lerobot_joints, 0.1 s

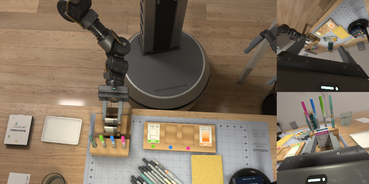R joints -3 25 -49 83 64 0 -148, 485 -344 69, 97 -25 0, -25 -97 0, 43. L joints 101 43 -108 119 -42 1 92, 498 126 320, 15 -55 -82, 96 26 0, 110. Torso joints 824. Camera 887 -320 1221, -39 7 -92, 20 98 -1
{"right_j1.pos": -3.4, "right_j2.pos": 25.3, "right_j3.pos": -49.4, "right_j4.pos": 82.6, "right_j5.pos": 63.9, "right_j6.pos": -0.1, "right_j7.pos": -147.8, "right_grip.pos": 39, "left_j1.pos": 100.7, "left_j2.pos": 42.5, "left_j3.pos": -107.8, "left_j4.pos": 119.2, "left_j5.pos": -42.1, "left_j6.pos": 0.8, "left_j7.pos": 91.7, "left_grip.pos": 100, "t1.pos": 824.3}

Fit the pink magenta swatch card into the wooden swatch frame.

{"right_j1.pos": -3.7, "right_j2.pos": 27.8, "right_j3.pos": -50.3, "right_j4.pos": 89.4, "right_j5.pos": 62.8, "right_j6.pos": -3.8, "right_j7.pos": -151.3, "right_grip.pos": 35, "left_j1.pos": 100.7, "left_j2.pos": 42.5, "left_j3.pos": -107.8, "left_j4.pos": 119.3, "left_j5.pos": -42.1, "left_j6.pos": 0.8, "left_j7.pos": 91.7, "left_grip.pos": 100, "t1.pos": 824.3}
